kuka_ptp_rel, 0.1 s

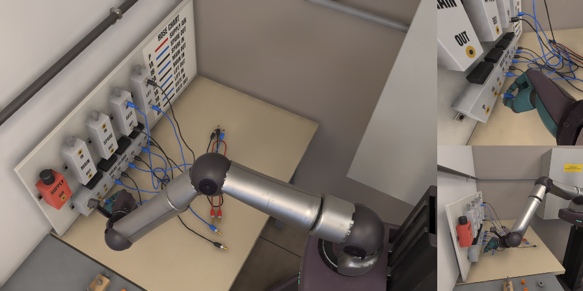R joints 1 77 20 62 85 -64 7, 757 -56 64, 69 -18 -70, -26 -97 0, 2, tips 17 35 124, 16 59 126, 7 45 64, -10 43 56, -22 42 51. Torso joints 789. Base. Camera 245 507 1280, 16 -57 -80, -96 -27 0

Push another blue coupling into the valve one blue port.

PTP_REL {A1 0.01, A2 0.00, A3 0.01, A4 -0.07, A5 0.02, A6 0.00, A7 -0.08}
GRIP(0.0)
